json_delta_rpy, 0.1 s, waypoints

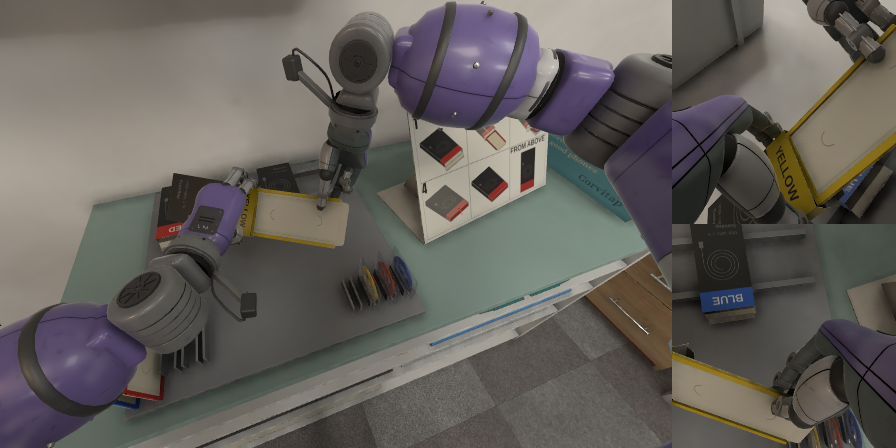R 479 -109 170, -41 50 -76, 60 -48 -64, 0, tips 14 42 124, 23 52 125, 5 53 124, -10 43 56. L 526 23 147, 68 -15 -71, -62 40 -68, 85, tips 15 2 125, 23 -99 126, 7 -98 125, -10 -43 56. Base. Head -19 49. Camera 166 -25 489, 62 -21 -76, -32 -95 0

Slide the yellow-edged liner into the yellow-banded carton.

{"right": {"position": {"x": -1.0, "y": 3.9, "z": -2.2}, "rotation": {"roll": 1.3, "pitch": -0.9, "yaw": -1.5}, "thumb": {"thumb_x": 1.4, "thumb_y": 18.1, "thumb_z": -7.3}, "index": {"index_x": -1.7, "index_y": -9.0, "index_z": -4.0}, "middle": {"middle_x": 0.0, "middle_y": -8.5, "middle_z": -4.5}, "ring": {"ring_x": 0.0, "ring_y": 0.1, "ring_z": 0.0}}, "left": {"position": {"x": -0.3, "y": 0.6, "z": -0.9}, "rotation": {"roll": 0.1, "pitch": 0.6, "yaw": 0.1}, "grip": 0.73, "thumb": {"thumb_x": -0.1, "thumb_y": -6.6, "thumb_z": 0.9}, "index": {"index_x": 0.0, "index_y": 2.6, "index_z": 1.1}, "middle": {"middle_x": -0.1, "middle_y": 3.0, "middle_z": 0.0}, "ring": {"ring_x": 0.0, "ring_y": 0.9, "ring_z": 0.0}}, "base": {"forward": 0.0, "left": 0.5, "turn_left": 0.0}, "head": {"pan": 0.0, "tilt": -0.5}}
